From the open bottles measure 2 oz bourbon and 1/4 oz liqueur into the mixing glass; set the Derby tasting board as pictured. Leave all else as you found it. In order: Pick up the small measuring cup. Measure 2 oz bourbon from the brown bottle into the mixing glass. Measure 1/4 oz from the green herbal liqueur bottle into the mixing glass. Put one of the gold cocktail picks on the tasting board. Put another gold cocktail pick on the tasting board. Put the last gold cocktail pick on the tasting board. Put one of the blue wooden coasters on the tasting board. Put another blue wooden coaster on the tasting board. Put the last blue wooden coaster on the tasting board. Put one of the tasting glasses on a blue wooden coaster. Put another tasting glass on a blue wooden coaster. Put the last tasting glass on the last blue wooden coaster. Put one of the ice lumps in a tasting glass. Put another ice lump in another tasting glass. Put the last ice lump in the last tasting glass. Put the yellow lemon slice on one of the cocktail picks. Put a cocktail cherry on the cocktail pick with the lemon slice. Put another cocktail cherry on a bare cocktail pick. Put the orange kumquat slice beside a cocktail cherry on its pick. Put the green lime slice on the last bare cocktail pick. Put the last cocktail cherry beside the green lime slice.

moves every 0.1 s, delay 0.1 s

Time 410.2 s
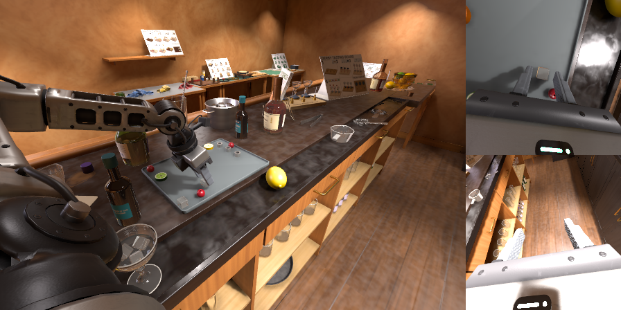C530 R635535269554553565577500436076e612522163 L483589370527593525567500426040e411519315 E548530

hold
L500500500
L500500500500500500477
hold
hold
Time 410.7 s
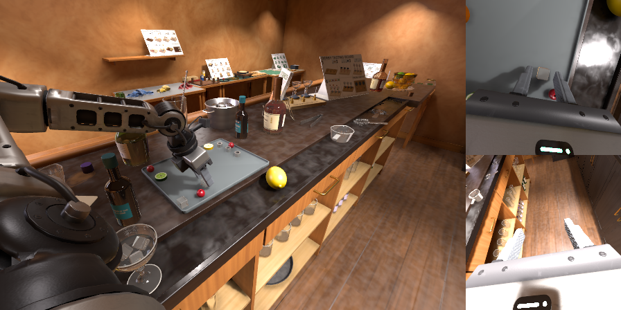C530 R635535269554553565577500436076e612522163 L483589370527593525567500426026e412520315 E548530

hold
hold
hold
L500493501
L500486500
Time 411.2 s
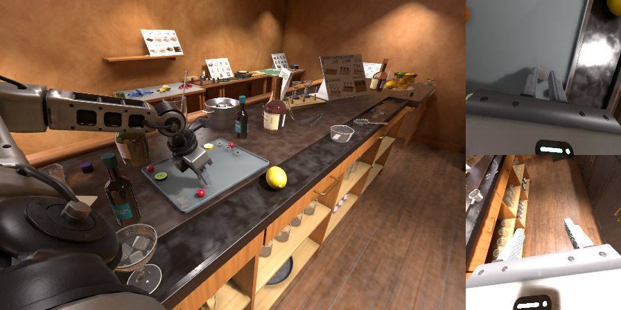C530 R635535269554553565577500436076e612522163 L483589369527593525567500426020e412520315 E548530

L499482499500499500500
L497480498500497500500
L493471496500495500500
L491461494500493500500
L490455493500492500500e492492485
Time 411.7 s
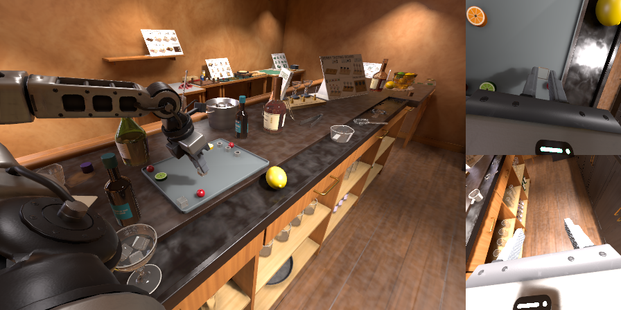C530 R635535269554553565577500436076e612522163 L481577368526593527571501430020e410517312 E548530

L489455493499492500500
L489455493499492500500
L489456493500493500500
L491463494500494500500
L494473496500495500500
